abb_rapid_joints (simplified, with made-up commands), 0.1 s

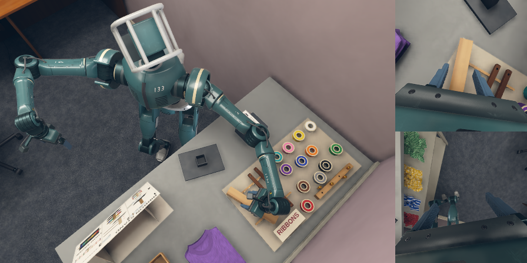R joints 127 61 -111 101 -71 98 -141, 433 -319 222, 0 0 -100, 0 -100 0, 110. L joints 68 66 -54 48 -83 113 -123, 424 536 85, -16 -47 -87, -95 30 1, 57. Torso joints 412. Base. Camera 675 393 1274, -39 -12 -91, -26 96 -1
T_ROB_R: MoveAbsJ [126.5,60.5,-110.8,101.2,-70.7,97.9,-141.2], v10, fine, tool0;
T_ROB_R: g_MoveTo 110.0;
T_ROB_L: MoveAbsJ [67.6,65.9,-53.9,47.9,-82.7,113.3,-123.0], v10, fine, tool0;
T_ROB_L: g_MoveTo 57.0;
Set_torso [411.9];
Set_base [0.0,0.0,0.0];

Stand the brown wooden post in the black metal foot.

T_ROB_L: MoveAbsJ [66.4,65.4,-54.2,46.6,-83.0,112.1,-125.0], v80, fine, tool0;
